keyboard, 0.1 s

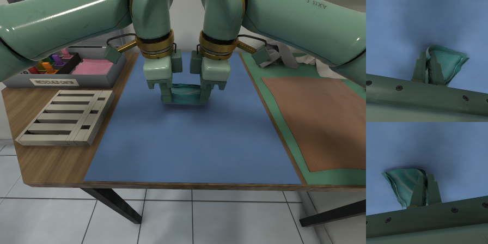R 53 253 307, -8 99 8, -1 8 -100, 6. L -40 252 309, 8 99 8, -2 -8 100, 7. Base. Head 0 49. Camera 295, 0 75 66, 100 0 0

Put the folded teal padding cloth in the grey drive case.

R> a1 r12 w5 i1 z2 L> r12 w4 i1 x1
